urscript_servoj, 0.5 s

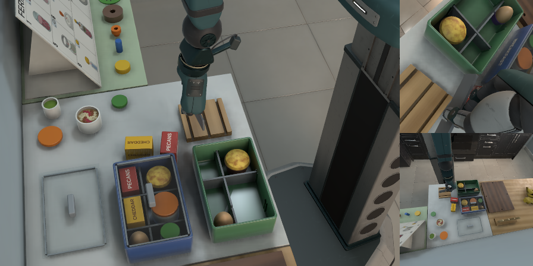R joints 3 59 121 -11 -79, 429 -52 116, 1 -59 -81, 31 77 -56, 0, tips 37 48 121, 21 46 121, 6 38 69. Torso joints 942. Camera 725 746 1076, -24 -57 -78, -93 38 0
servoj([0.0591, 1.0376, 2.1057, -0.1933, -1.3814])
rq_move(255)
set_thumb([0.037, 0.048, 0.121])
set_index([0.021, 0.046, 0.121])
set_middle([0.006, 0.038, 0.069])
set_torso([0.942])

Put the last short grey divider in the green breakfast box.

servoj([-0.1622, 1.0389, 2.0872, -0.1138, -1.5250])
set_thumb([0.029, 0.051, 0.121])
set_middle([0.006, 0.038, 0.068])
